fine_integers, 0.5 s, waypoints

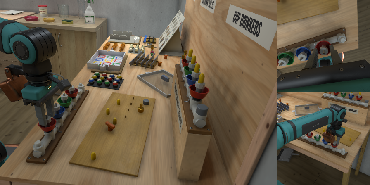R 437 -109 98, -1 0 -100, -10 -100 0, 36. Camera 729 -625 496, -3 88 -48, 100 6 6
43656,-10896,9834,31374,-1561,-86,3558

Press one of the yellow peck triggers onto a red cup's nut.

49366,-12270,11213,29925,9529,-50,3558
